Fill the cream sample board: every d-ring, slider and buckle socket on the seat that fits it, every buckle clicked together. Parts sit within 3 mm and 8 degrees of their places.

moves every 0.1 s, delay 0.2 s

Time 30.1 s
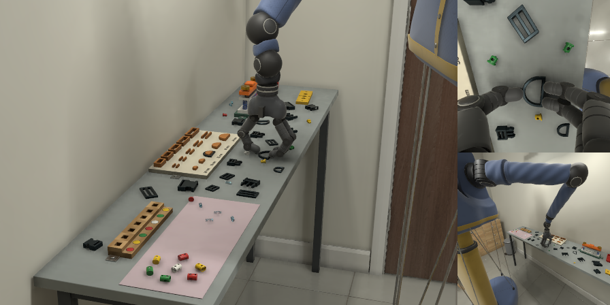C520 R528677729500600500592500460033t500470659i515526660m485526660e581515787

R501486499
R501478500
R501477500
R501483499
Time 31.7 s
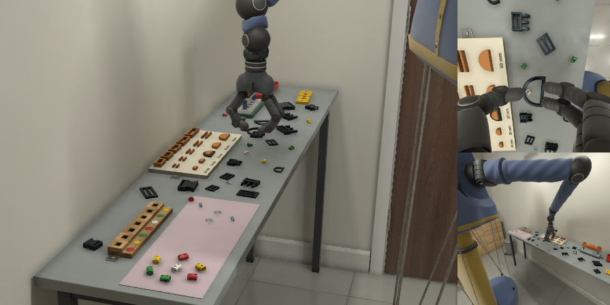C520 R518663739500600500593500464033t500470659i515526660m485526660e588510789

R470506530501496501500e479501494
R478512521501498501500
R489512511501499501500
R497508503
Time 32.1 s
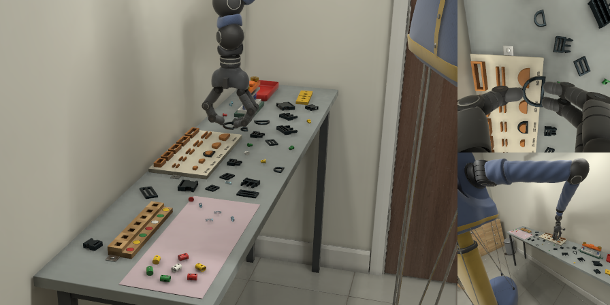C520 R501664755500600500596500471033t500470659i515526660m485526660e580510787

R501503500
hold
hold
hold
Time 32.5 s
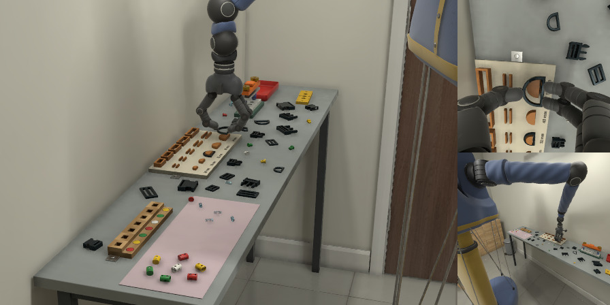C520 R498669758500600501596501472033t500470659i515526660m485526660e576512785

R500501500
R501504500
R501505499500500501500
R501504499
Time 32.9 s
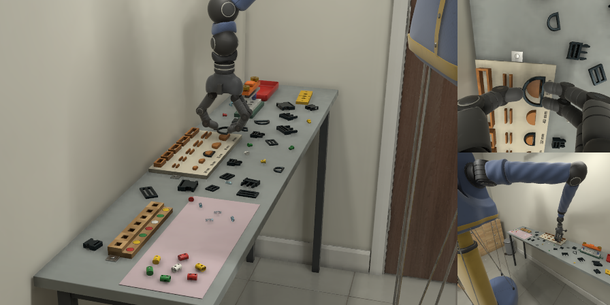C520 R498669758499600501596501472033t500470659i515526660m485526660e576512785

R501504499
R501505499
R501505499
R501503499
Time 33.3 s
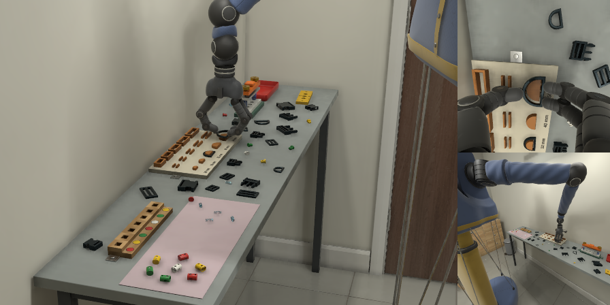C520 R498672758499600501596502472033t500470659i515526660m485526660e575513785

hold
hold
hold
hold
